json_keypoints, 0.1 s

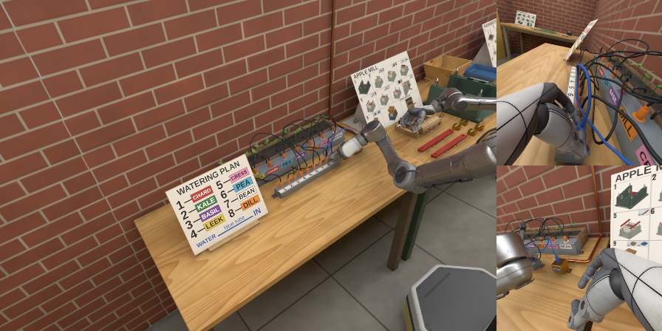R 604 -165 125, -12 72 -68, 99 12 -4, 11, tips 16 31 122, 18 70 123, 7 47 80, -11 43 71. L 764 186 56, 69 18 -70, 27 -96 2, 2, tips 18 -38 122, 20 -63 123, 7 -49 67, -11 -47 60. Base. Camera -126 1153 1003, 70 -39 -60, -56 -82 -12
{"right": {"points": [618.1, -251.6, 206.5, 588.3, -166.6, 125.7, 619.1, -162.8, 124.3], "thumb": [16.5, 31.2, 122.3], "index": [17.9, 70.0, 123.3], "middle": [7.2, 46.8, 79.8], "ring": [-10.7, 43.5, 70.8]}, "left": {"points": [681.3, 164.7, 140.4, 766.7, 175.6, 56.1, 760.9, 196.4, 55.7], "thumb": [17.7, -38.3, 122.0], "index": [19.7, -63.0, 123.4], "middle": [7.0, -49.1, 67.2], "ring": [-10.7, -46.9, 60.4]}, "base": [0.0, 0.0, 0.000]}

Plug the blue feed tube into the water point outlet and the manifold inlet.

{"right": {"points": [618.2, -251.3, 206.8, 588.5, -166.5, 125.8, 618.9, -162.7, 124.4], "thumb": [16.5, 31.6, 121.9], "index": [17.8, 69.9, 123.3], "middle": [7.1, 46.8, 79.4], "ring": [-10.7, 43.5, 70.9]}, "left": {"points": [681.2, 165.6, 135.4, 766.5, 177.1, 51.2, 761.0, 196.8, 50.7], "thumb": [22.7, -56.3, 114.0], "index": [22.6, -46.0, 114.4], "middle": [7.1, -48.7, 67.5], "ring": [-10.7, -46.1, 60.3]}, "base": [0.0, -0.1, 0.000]}
